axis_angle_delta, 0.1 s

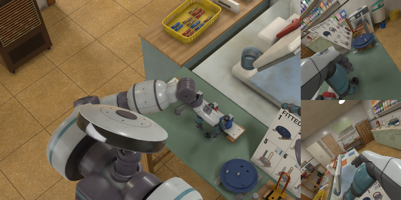R 618 -284 1386, 43 77 -47, 87 -50 -2, 119, tips 21 -14 152, 30 130 154, 6 130 155. L 594 70 854, 0 0 -100, -30 95 0, 46, tips 22 -25 153, 34 -91 155, 9 -92 154. Camera -258 -520 2547, 39 44 -81, 68 -73 -6

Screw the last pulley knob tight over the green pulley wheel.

right position: 0.0 0.0 0.0; thumb: 0.0 0.0 0.0
left position: 0.1 -0.1 -1.3; gripper: 3.8; thumb: 0.0 -0.5 0.0; index: 0.0 0.5 0.0; middle: 0.0 0.4 0.0
